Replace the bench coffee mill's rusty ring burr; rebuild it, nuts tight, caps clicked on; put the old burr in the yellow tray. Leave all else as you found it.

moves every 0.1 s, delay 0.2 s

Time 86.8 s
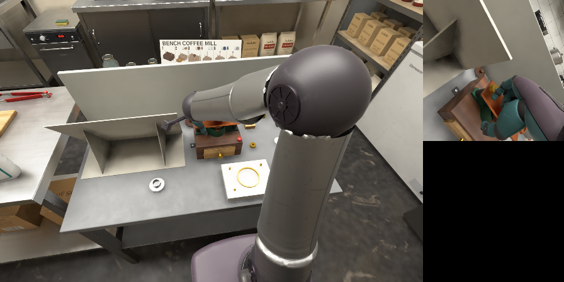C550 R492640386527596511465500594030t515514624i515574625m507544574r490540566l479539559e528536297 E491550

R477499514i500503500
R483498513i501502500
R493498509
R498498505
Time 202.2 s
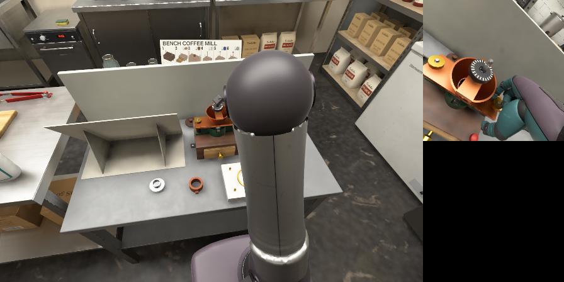C550 R524641396500600500484500599032t515514624i518580626m507544574r490541566l479540559e517539298 E491550

R488499476i499495500
R474500485i500493500
R469500501i503492500
R469501515i503496500
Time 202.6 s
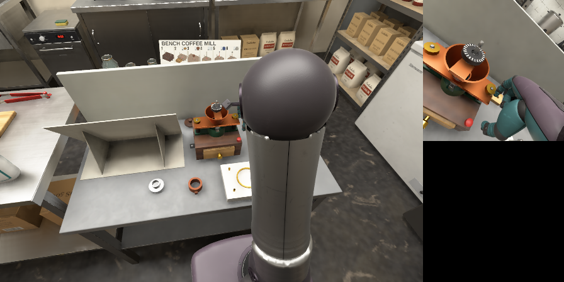C550 R528641390501600500486500599035t515514624i512584626m507544574r490541566l479540559e519536293 E491550

R491501526500499500500i502504500
R512501525i500506500
R526500512i500505500
R532499498i498506500
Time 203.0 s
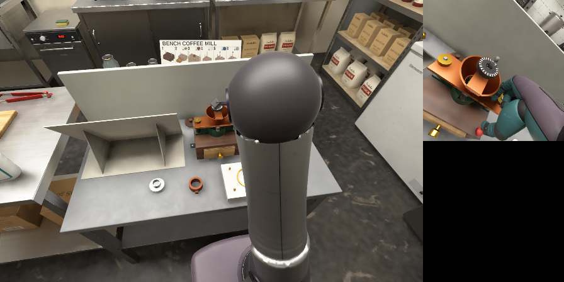C550 R521641393501600500485500599030t515514624i516575625m507544574r490541566l479540559e516538296 E491550

R524499482
R508499473i498496500
R488499476i499495500
R474500485i501493500e489498487
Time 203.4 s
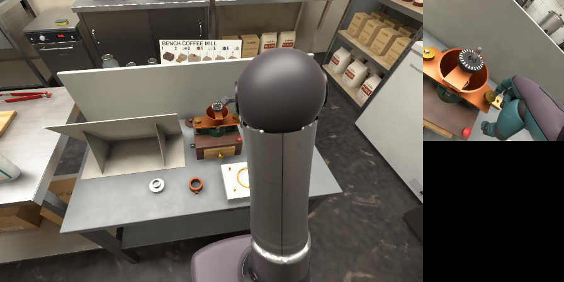C550 R529641393500600500485500599034t515514624i514584625m507544574r490541566l479540559e521537295 E491550

R470501502i502493500
R471501516i502498501
R493501525i501504501
R510501526i501507501
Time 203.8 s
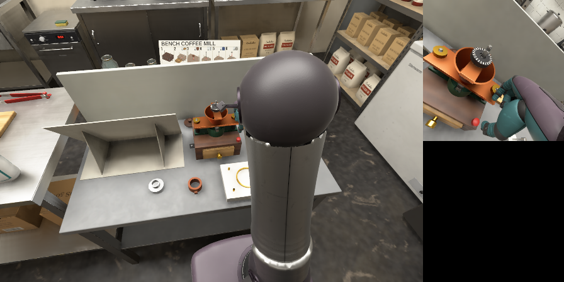C550 R522641390500600500486500599029t515514624i515573624m507544574r490541566l479540559e517537294 E491550

R515499521i500508501
R512498515i499508500
R506498508i498504500
Ri499500499
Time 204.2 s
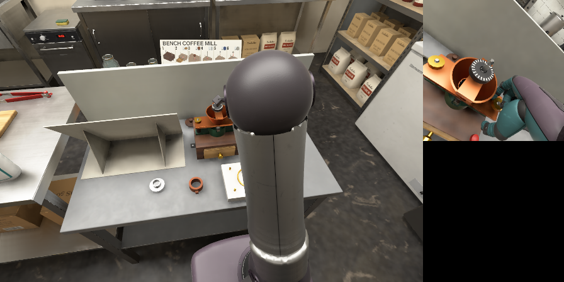C550 R524641397500600500485500599032t515514624i516580626m507544574r490541566l479540559e517539300 E491550

hold
Ri500498500
hold
hold
R512500491
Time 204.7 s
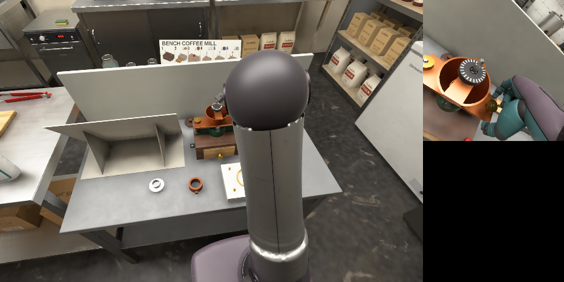C550 R524641399500600500485500599033t515514624i515580625m507544574r490541566l479540559e516540300 E491550

R522500482
R520500473
R506499470
R487500475i500497500
R474500486i501496500
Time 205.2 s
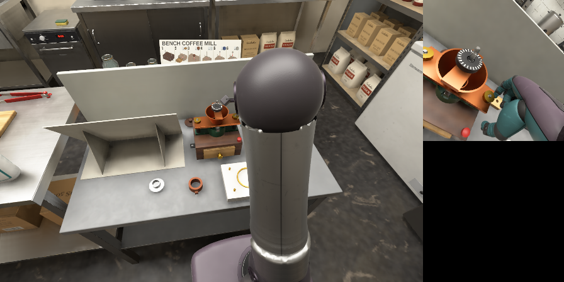C550 R529641393500600500486500599034t515514624i515582626m507544574r490541566l479540559e520537295 E491550

R470501502
R474500516i502501500
R493501525i501505500
R511500526i500507500
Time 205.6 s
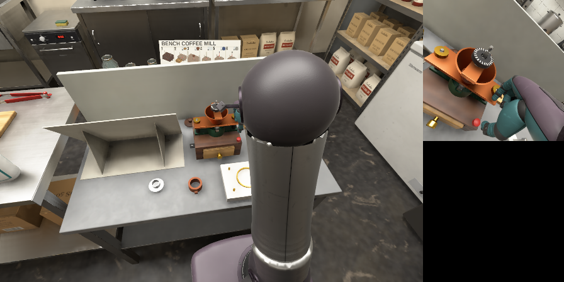C550 R522641390500600500486500599029t515514624i515573625m507544574r490541566l479540559e518537294 E491550

R524499523i500509500
R530499517i499508500e505507518
R526499507i498503500
R516499497i499499500
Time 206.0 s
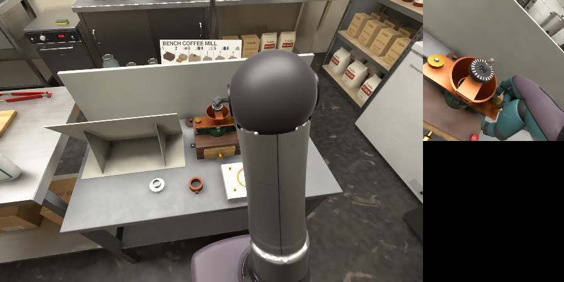C550 R525641398500600500485500599033t515514624i516581625m507544574r490541566l479540559e518539300 E491550

R502499492i499497500
R492499489
R492499482
R497500473
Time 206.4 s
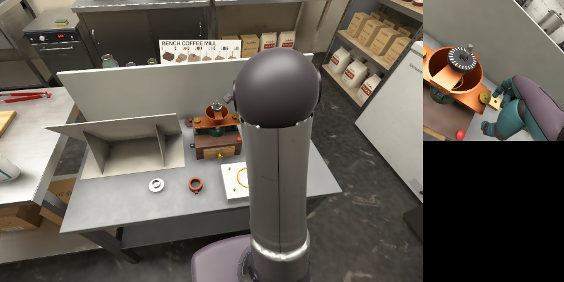C550 R529641397500600500485500599033t515514624i515580625m507544574r490541566l479540559e519539300 E491550

R494500471
R487500473i502492500
R494500477i504488501
R506501482i504488501
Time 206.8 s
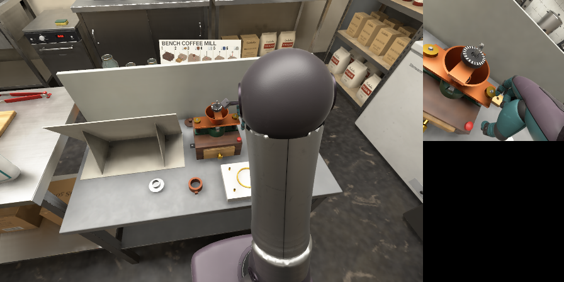C550 R528641390501600501487499599037t515514624i512588625m507544574r490541566l479540559e520536292 E491550

R520501501i502495500
R525500521i500501500
R512499534i499503500
R497500535i499503500
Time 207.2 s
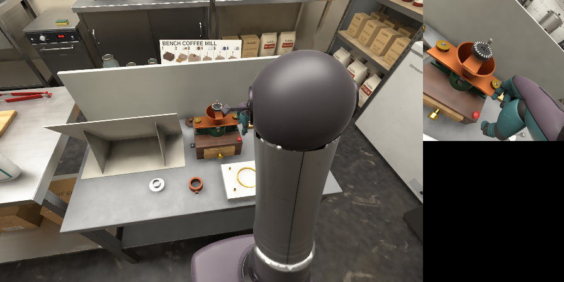C550 R531641387500600500486500599030t515514624i516575625m507544574r490541566l479540559e523536293 E491550

R485499522
R482499505i500501500
R489499485
R496499473
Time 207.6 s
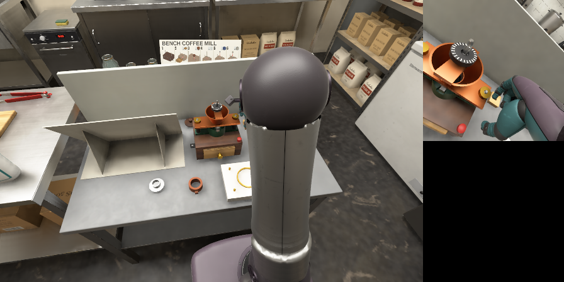C550 R530641397500600500485500599032t515514624i515579625m507544574r490541566l479540559e519539299 E491550

R493500471
R486500474i502491500
R494500477i504487500
R506500480i505483500e506496490
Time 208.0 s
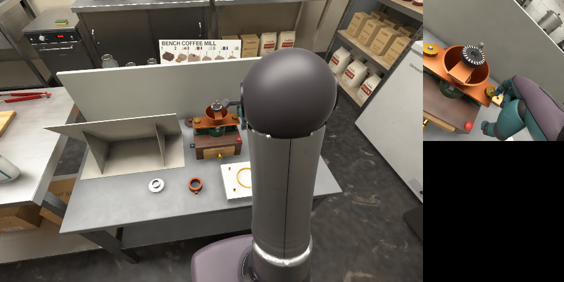C550 R528641390501600501487499599038t515514624i512590625m507544574r490541566l479540559e520536293 E491550

R515501497i505482500
R523499520i501497500
R512500534i499503501
R498500535i499505501
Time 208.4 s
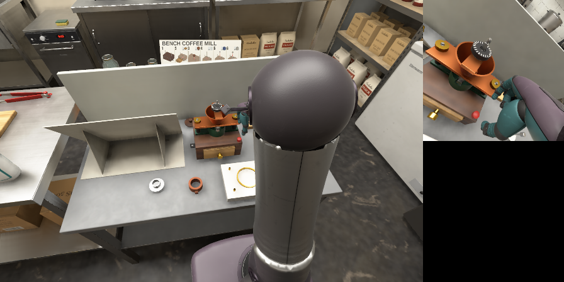C550 R529641386500600500486500599030t515514624i516575625m507544574r490541566l479540559e522535291 E491550

R485499521i499504500
R482499505
R488499486
R497499474
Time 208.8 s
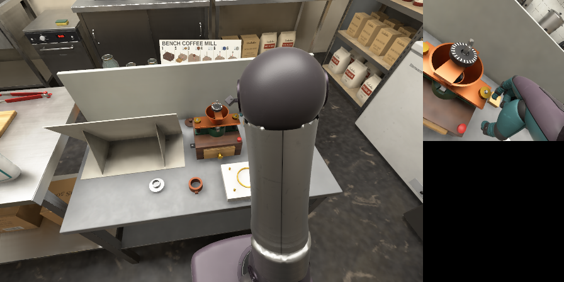C550 R530641397500600500485500599032t515514624i515579625m507544574r490541566l479540559e519539299 E491550

R493500471
R487500473i502491500
R496500475i503483501
R509500478i505474502
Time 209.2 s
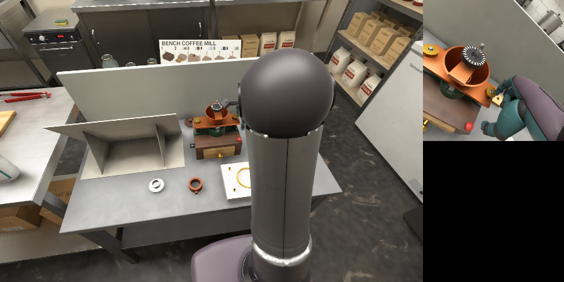C550 R527641390501600501486499599041t515514624i511596623m507544574r490541566l479540559e520536293 E491550

R518500494i506466502
R519500517i505475500
R511500535i500500501
R497501536i499508501e487513529
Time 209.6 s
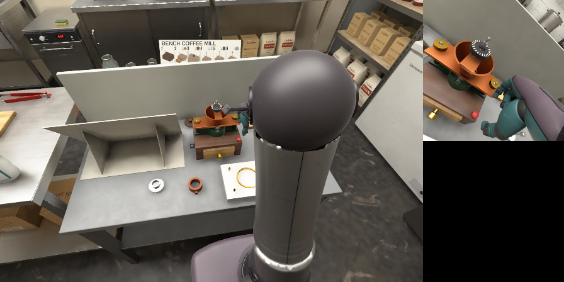C550 R530641386500600500486500599031t515514624i515576625m507544574r490541566l479540559e522535291 E491550

R486499521i498510500
R482499505i499505500
R488499486
R496499473i500501500
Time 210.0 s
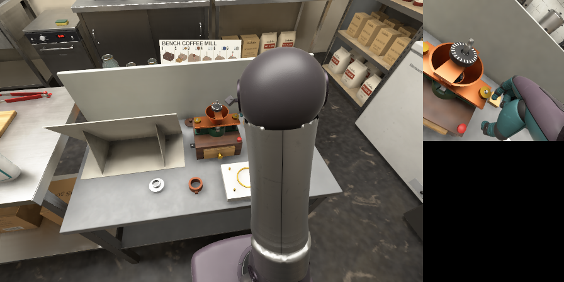C550 R530641397500600500485500599031t515514624i515578625m507544574r490541566l479540559e519539299 E491550

R493500471
R487500473i502492500
R496500476i504483501
R509500479i505475501
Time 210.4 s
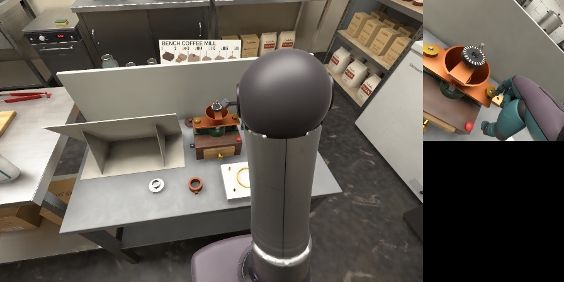C550 R528641390501600501487499599040t515514624i511596624m507544574r490541566l479540559e519536293 E491550

R517500494i506467502
R519499517
R511500535i500501500
R497501536i499508501
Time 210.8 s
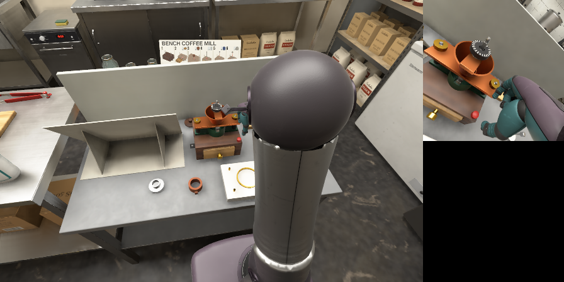C550 R531641387500600500486500599029t515514624i516572625m507544574r490541566l479540559e522536294 E491550

R486500522i499509501
R482499505
R489499485
R496499473
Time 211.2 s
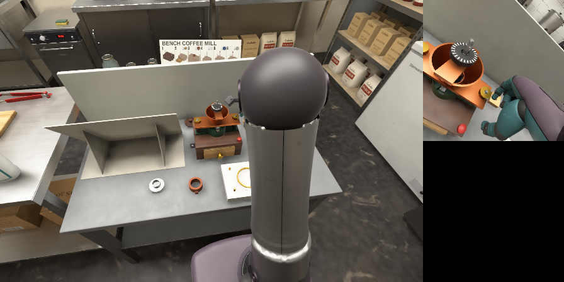C550 R530642397500600500485500599032t515514624i515578626m507544574r490541566l479540559e519539300 E491550

R493499471
R487500473i501491500
R495500476i503483500
R508500480i505475501e506496490
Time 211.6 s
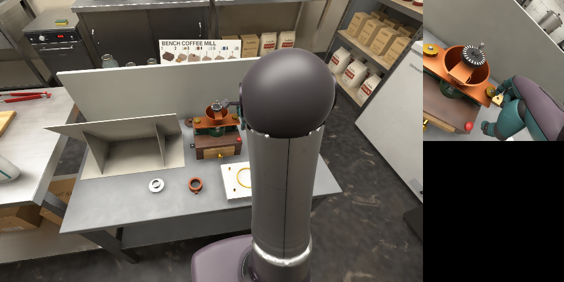C550 R527641390501600501487499599040t515514624i511596624m507544574r490541566l479540559e520536293 E491550

R514500501i506467501
R515500526i505478499
R512500533i500500501
R507501521i499508501
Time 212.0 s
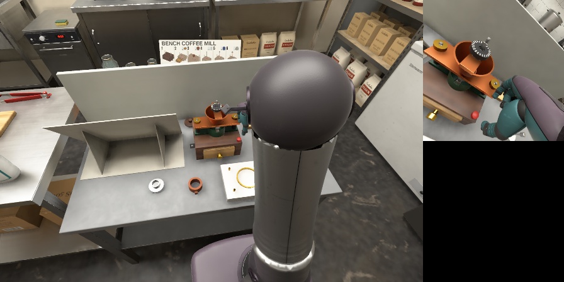C550 R530641388500600500486500599029t515514624i516572624m507544574r490541566l479540559e521536295 E491550

Ri498510501
hold
hold
hold
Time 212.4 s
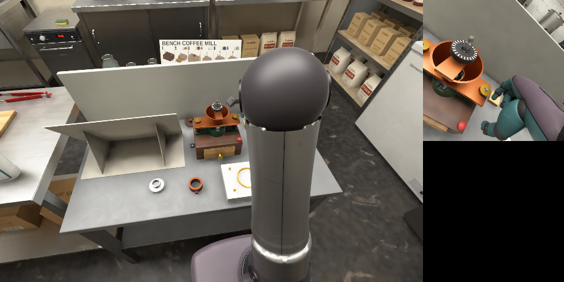C550 R532642395500600500485500599031t515514624i515578625m507544574r490541566l479540559e521538299 E491550

hold
hold
R501499499
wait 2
R495499510
R489499518
R480500516
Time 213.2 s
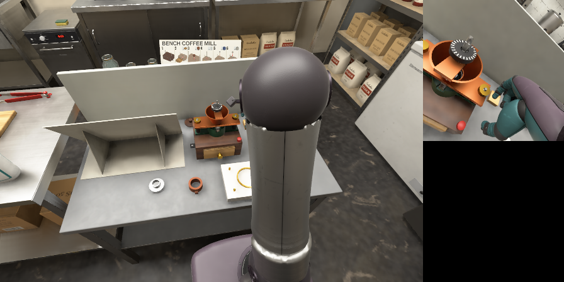C550 R532641396500600500485500599032t515514624i515579625m507544574r490541566l479540559e520538299 E491550

R476500506
R481499500500496500500
R489498501500492500500
R497498503500487500500
